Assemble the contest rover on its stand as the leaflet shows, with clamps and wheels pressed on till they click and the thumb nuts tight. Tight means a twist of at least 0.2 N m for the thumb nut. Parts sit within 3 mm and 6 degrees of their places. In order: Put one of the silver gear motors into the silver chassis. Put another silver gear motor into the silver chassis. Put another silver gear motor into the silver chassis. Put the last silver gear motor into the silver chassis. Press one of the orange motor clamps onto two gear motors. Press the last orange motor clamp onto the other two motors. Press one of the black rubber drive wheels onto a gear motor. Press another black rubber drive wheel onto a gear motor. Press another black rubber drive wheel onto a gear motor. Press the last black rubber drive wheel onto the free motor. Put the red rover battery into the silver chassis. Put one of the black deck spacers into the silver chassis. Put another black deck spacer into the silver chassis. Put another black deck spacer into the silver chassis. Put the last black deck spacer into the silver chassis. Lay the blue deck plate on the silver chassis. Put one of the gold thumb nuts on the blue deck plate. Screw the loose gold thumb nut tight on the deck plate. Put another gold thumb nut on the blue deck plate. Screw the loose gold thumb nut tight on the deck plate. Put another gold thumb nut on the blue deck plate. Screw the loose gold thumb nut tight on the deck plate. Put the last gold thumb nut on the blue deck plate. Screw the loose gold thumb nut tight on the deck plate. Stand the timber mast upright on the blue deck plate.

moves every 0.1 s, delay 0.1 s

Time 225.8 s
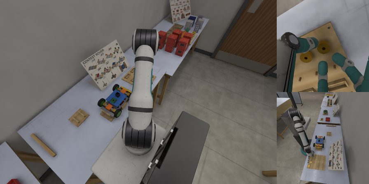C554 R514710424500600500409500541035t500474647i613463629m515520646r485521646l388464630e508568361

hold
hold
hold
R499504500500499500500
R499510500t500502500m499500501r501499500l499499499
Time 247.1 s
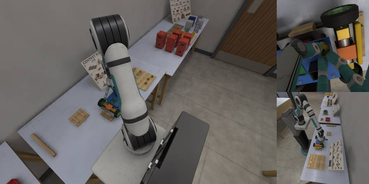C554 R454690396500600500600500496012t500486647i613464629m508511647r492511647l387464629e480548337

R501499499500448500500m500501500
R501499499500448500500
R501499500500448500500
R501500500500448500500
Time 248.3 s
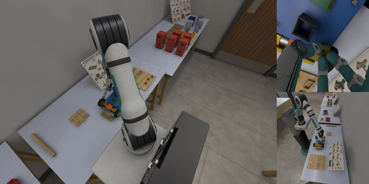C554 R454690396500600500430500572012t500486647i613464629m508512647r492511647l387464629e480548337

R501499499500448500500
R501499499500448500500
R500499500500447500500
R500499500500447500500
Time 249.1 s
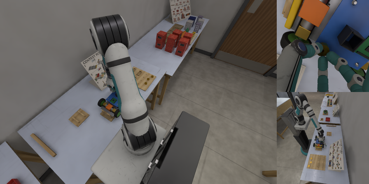C554 R454690396500600500429500429012t500486647i613464629m508512647r492511647l387464629e480548337

R501499499500448500500
R501499499500448500500
R500499499500448500500
R500501499500458500500
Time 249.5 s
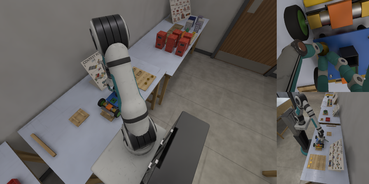C554 R454690395500600500501500400012t500486647i613464629m508512647r492511647l387464629e480548337

R501504500500478500500
R501505500500504501500
R501503499500530501500
R501502499500547500500t500499500m500499500
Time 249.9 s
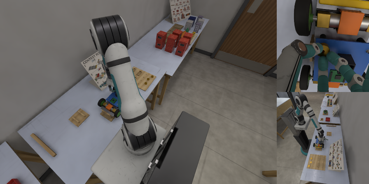C554 R454691396500600500501500400012t500487647i613464629m510510647r492512647l387464629e479548338

R501503499500553500500m498501500
R501503499501554500500m498502500
R501502499500554500500
R501502499500554500500r499498500
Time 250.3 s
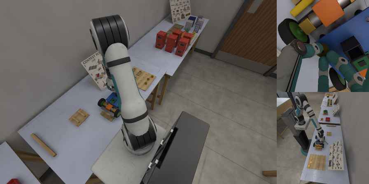C554 R454691396500600500429500429012t500486646i613464629m508511646r493512647l387464629e480548338

R501502499500554500500m499502501r498498500
R501502499500554500500t500499501
R502502499500554500500
R502502499500553500500
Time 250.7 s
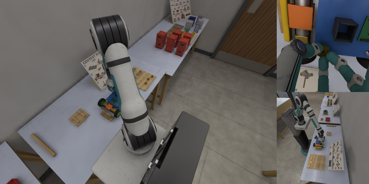C554 R454691396500600500400500501012t500487646i613464629m508512647r493512647l387464629e480548338

R501502499500553500500t500498501r498497500
R501502499499554500500
R502502499499554500500r498497500
R502502499500554500500
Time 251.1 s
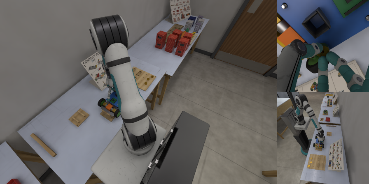C554 R453691396500600500431500572012t500486647i613464629m508512647r492512647l387464629e479548338

R502502498500554500500m500500499r497498500
R502502498500553500500
R502502498500553500500m501499500
R502502498500554500500
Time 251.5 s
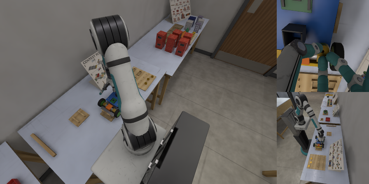C554 R454691396500600500503500600012t500486647i613464629m508512646r492511647l387464629e479548338

R501502498500554501500
R501502498500553501500
R501502498500553500500t500498501
R501502498499554500500
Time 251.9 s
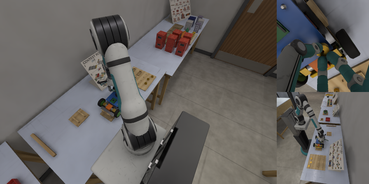C554 R454691396500600501573499568012t500486646i613464629m509512647r491511647l387464629e479548338

R501502498499554500500r498499500
R501502498500554500500
R501502498500553500500
R500502498500553500500r499499500
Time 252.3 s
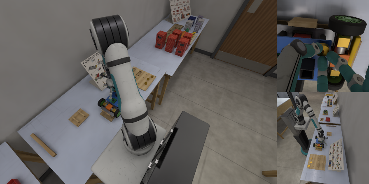C554 R454691396500600500600500496012t500486646i613464629m509511647r491511646l387464629e479548338

R500502498500554500500
R500502498500554500500
R500502498501550500500t500501500
R500501499501532500500r497499500
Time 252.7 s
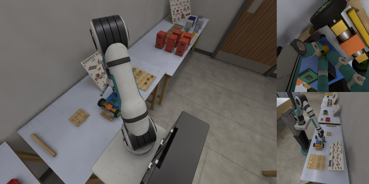C554 R454691396500600500568500427013t500485647i613464629m509511647r492510646l387464629e479548338

Rm499500499
R501502499m498500499
Rt500500499
R501501499r500501500
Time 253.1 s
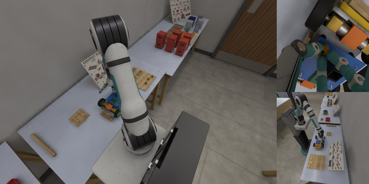C554 R454691396500600500561500421013t500486647i613464629m510512647r490510646l387464629e479548338

R501498499m497500499
R501496499500497500500t500501500r501502501
R501496499500479500500
R501498499500459500500t500504498i498500502m499497499r503498499l502500502
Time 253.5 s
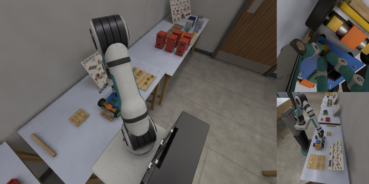C554 R454690396500600500571500430012t500486646i613464629m507512646r491512647l387464629e480548337

R501499499500450500500t500499500i500499500m501500501r501500500l499500500
R501499499500448500500t500499501i501500500
R500499499500448500500t500498501m501501501
R500499499500448500500
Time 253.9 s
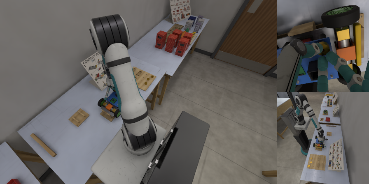C554 R454690395501600500600499499012t500486647i613463629m508511647r492511646l388464630e480548337

R501499500500447500500l499499499
R501499500499447500500
R501499499499448500500
R501500499500448500500
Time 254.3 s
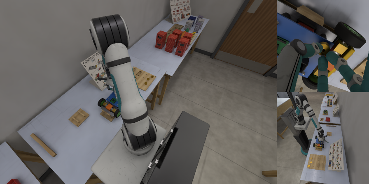C554 R454690396501600500570500571012t500486646i612464630m508511647r492511647l387463629e480548337

R501500499500448501500
R501499499500448500500
R501499500500448500500
R500499500500448500500
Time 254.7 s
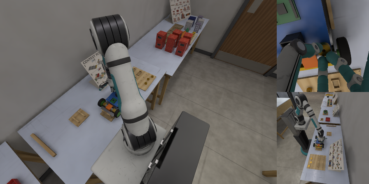C554 R454690396500600500499500600012t500486646i612464630m508511647r492511647l387463629e480548337

R500499499500448500500
R501499499500447500500
R501499499500447500500
R501499500500448500500
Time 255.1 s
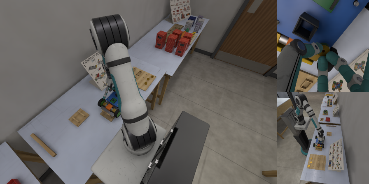C554 R454690396500600500427500569012t500486646i612464630m508511647r492511647l387463629e480548337

R501500499500448500500
R501500499500448500500
R501499499500448500500
R500499499500448500500
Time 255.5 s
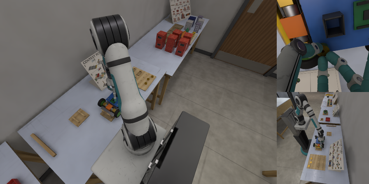C554 R454690396500600500400500497012t500486646i612464630m508511647r492511647l387463629e480548337

R500499499500448500500
R501499499500448500500
R501499499500447500500
R501499499500447500500
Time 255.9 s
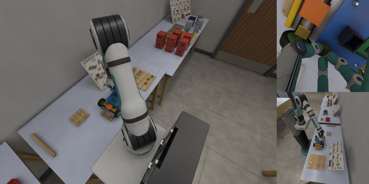C554 R454690395500600500432500426012t500486646i612464630m508511647r492511647l387463629e480548338

R501499500500448500500
R501499500500448500500
R501500499500448500500
R501501499500462501500
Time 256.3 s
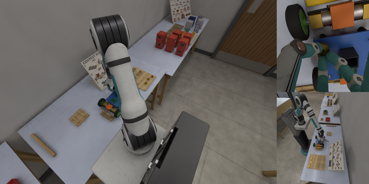C554 R454690396501600500505500400012t500486646i612464630m508511647r492511647l387463629e480548338

R501504499500483501500
R501504499501510500500
R501502499501535500500
R501502499500549500500
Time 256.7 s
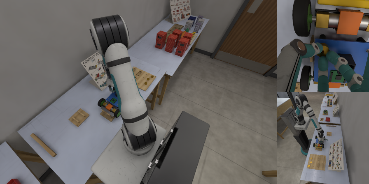C554 R454691396500600500497500400012t500486646i612464630m511508646r493513647l387463629e479548338

R500503499500553500500
R499503499500554500500m498505501r498497500
R500502499500554500500m497504500
R500502500500554500500
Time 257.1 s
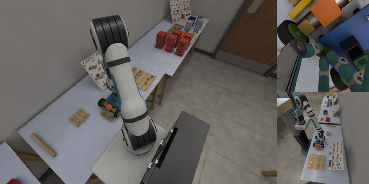C554 R454691396500600500427500432012t500486646i612464630m509511647r494513646l387463629e479548338

R501502500501554500500r497497500
R501502500501554500500m500499500r496497500
R501502500500554500500
R501502500500553500500
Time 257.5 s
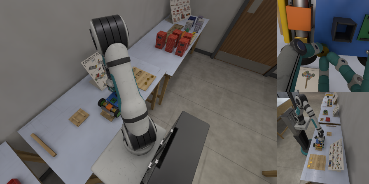C554 R454691396500600500400500505013t500486646i612464630m508512647r493512646l387463629e479548338

R502502500500553500500r496497501
R502502499500554500500
R502502499500554500500t500501501
R502502499499553500500r496497500
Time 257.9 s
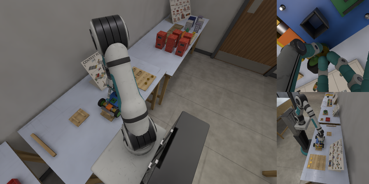C554 R453691396500600501434499575012t500486647i612464630m509512647r492511647l387463629e479548338

R502502499499553500500
R502503499500554500500
R502503498500554500500
R502503498500553500500t500499500r498499500
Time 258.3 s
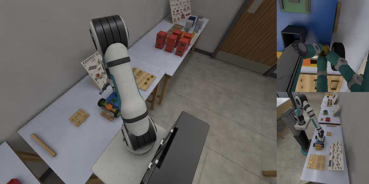C554 R454691396500600500507500600012t500487647i612464630m508512647r490510647l387463629e479548338

R502503499500553500500
R501502499500554500500
R501502498500554500500t500499500r499499500
R501502498500553500500r499500500
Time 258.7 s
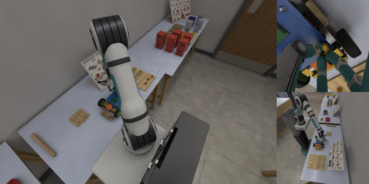C554 R454691396500600500576500565012t500486647i612464630m508511647r490510647l387463629e479548338

R501502498500553500500
R501502498500554500500r500500499
R501502498500554500500
R501502498500554500500
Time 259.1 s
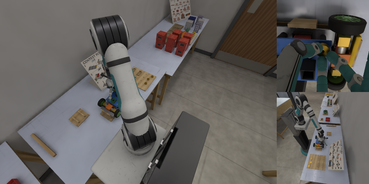C554 R454691396500600500600500491012t500486646i612464630m509511647r490510646l387463629e479548338

R501502499500553500500r501501500
R500502498500554500500r497498501
R499502497501548500500r496498501
R500502498501527500500r495500502
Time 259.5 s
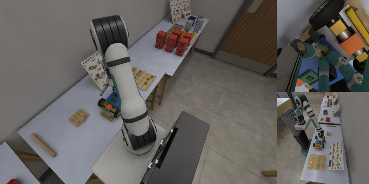C554 R454691396501600500566500425011t500486646i612464630m509511647r495511645l387463629e479548338

R500502499500509501500
Rr494500503
Rr493501503
R500501499
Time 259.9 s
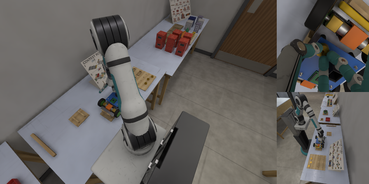C554 R454691396500600500561500420011t500486647i612464630m509511647r494510645l387463629e479548338

R500499499r492501503
R500497499500494500500r492502504
R500497499500474500500r494503503
R501498499501456500500r501502500
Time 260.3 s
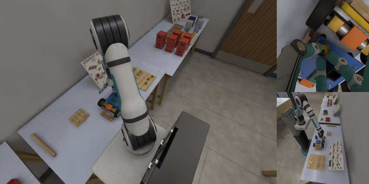C554 R454690396500600500573500432015t500486647i612464630m508511647r487511649l387463629e480548338

R501499499501449500500r504500498
R501499499500447500500r505500498
R501499499500447500500r503500499
R501499500500447500500
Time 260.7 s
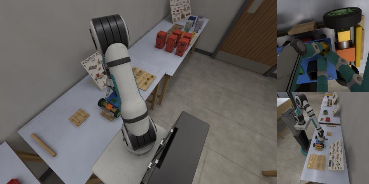C554 R454690395500600500600500504013t500486647i612464630m508511647r491512647l387463629e480548337

R501499500500447500500
R501499499500448500500
R501500499500448500500
R500499499500447500500
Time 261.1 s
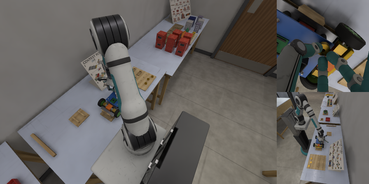C554 R454690395500600500567500575013t500486647i612464630m508511647r492511647l387463629e480548337

R500499500500447500500
R501499500500447500500
R501499499500447500500
R501499499500448500500
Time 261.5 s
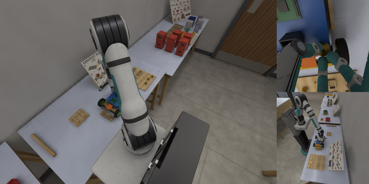C554 R454690396500600500492500600013t500486647i612464630m508511647r492511647l387463629e480548337

R501500499500448500500
R501500499500447500500
R501499499500447500500
R501499499500447500500
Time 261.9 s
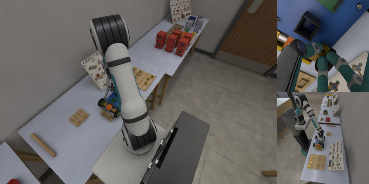C554 R454690395500600500423500564013t500486647i612464630m508511647r492511647l387463629e480548338

R501499500500447500500
R500499500500448500500
R500499499500448500500
R501499499500447500500
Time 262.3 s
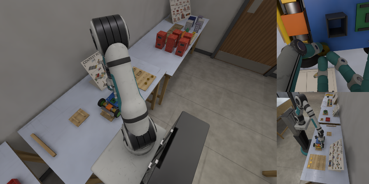C554 R454690396500600500401500490013t500486647i612464630m508511647r492511647l387463629e480548338

R501499499501447500500
R501500499501454500500
R501503499500474500500
R501505499500498500500
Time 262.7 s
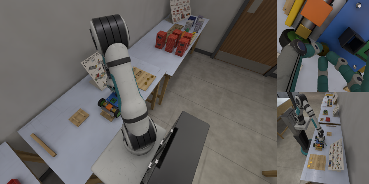C554 R454691396500600500426500433013t500486647i612464630m508511647r492511647l387463629e480548338

R501503499500525500500
R501502499500545500500
R501502499500552500500
R501502499500553500500m499501500
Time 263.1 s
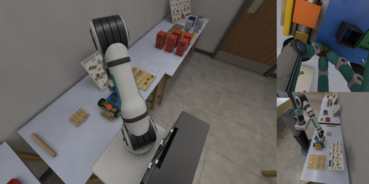C554 R454691396500600500402500481012t500486647i612464630m509511646r492512646l387463629e479548338

R501502499500554500500
R502502499500554500500t500501500r499500501
R502502499499553500500
R502502499499553500500
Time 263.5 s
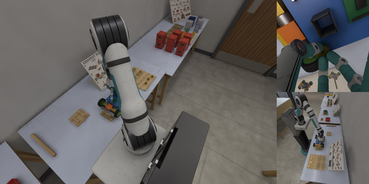C554 R454691396500600500417500556012t500486647i612464630m509511647r493512647l387463629e479548338

R501502499500553500500
R501502499500553500500m498501500r497499500
R502502499500553500500
R502502498499553500500
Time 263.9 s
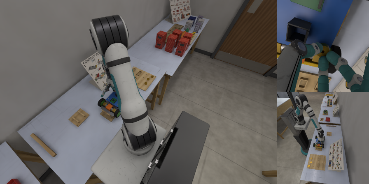C554 R454691396500600501482499598012t500486647i612464630m509511646r492511646l387463629e479548338

R501502498499553500500
R502502499500554500500
R502502498500554500500t500499500r499500501
R502502498500553500500
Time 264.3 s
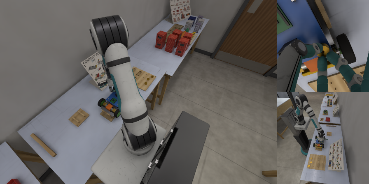C554 R454691396500600500557500582012t500486647i612464630m509512646r491511646l387463629e479548338

R502502498500553500500
R501502498500553500500
R501502498500553500500m498501501r499501501
R501502498500553500500
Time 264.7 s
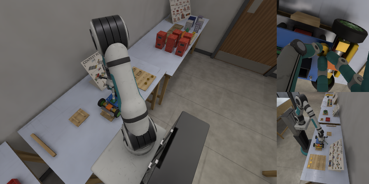C554 R454691396500600500598500517012t500486646i612464630m509511647r491511647l387463629e479548338

R501502498500553501500
R501502498500553501500r500500501
R501502498499554500500m498502500
R500502497499548500500m499500499r496498500
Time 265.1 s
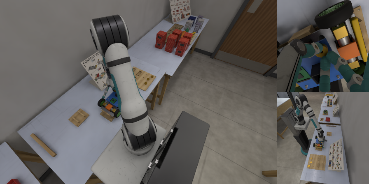C554 R454691396500600500582500442013t500486647i612464630m509512648r497514647l387463629e479549338

R499503496500528500500m499499499r495498500
Rr495497500
Rr494497500
Rr494497500
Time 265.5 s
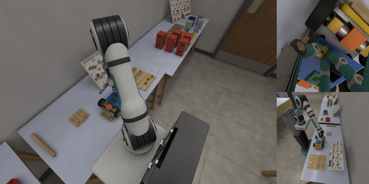C554 R454691396500600500566500425013t500486646i612464630m509511647r495513647l387463629e479549339

R500501498t500498500m500502499r492498500
R500498498t500493500m503505499r490502500
R500496498500494500500t500488501m505509500r489508500
R500496499500475500500t500491500m505507500r497508500
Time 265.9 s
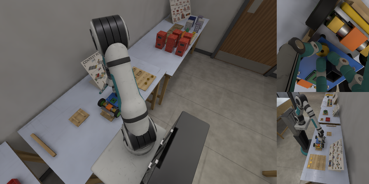C554 R454691395500600500568500427024t500480646i612464630m511515646r485513646l387463629e480548338

R501498499500457500500t500496500m503504500r501506500
R501499500500450501500m501501500r503502500
R502500499500448500500t500501500
R503501499500448500500r501506502
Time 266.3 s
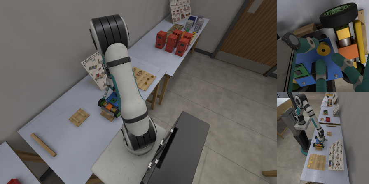C554 R454690396500600500599500489029t500476646i612464630m514519646r486514645l387463629e480548338

R502501498500449500500r501507503
R501499499500449501500r500502501
R500499500500448501500
R501499500500449500500
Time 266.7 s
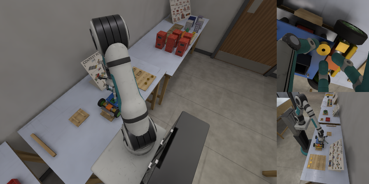C554 R454690396500600500578500562032t500476646i612464630m514519646r486520647l387463629e480548338

R501499500500450500500
R500502499500464500500r500499500
R501506499500485500500
R501507499500497500500
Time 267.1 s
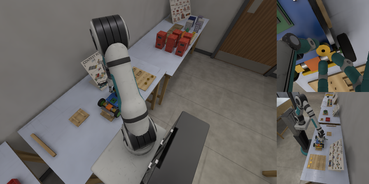C554 R454692396500600500537500593031t500476646i612464630m514519646r486519647l387463629e479549339

R501505499
R501503499
hold
hold
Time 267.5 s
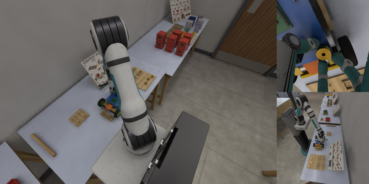C554 R454694396500600500537500593031t500476646i612464630m514519646r486519647l387463629e479550340

Rt500502500i501499499m499498500r502498500
Rt500505500m497496500r503495500
Rr503495500
Rt500505500m497496500r503495499
Rt500501500m498498500
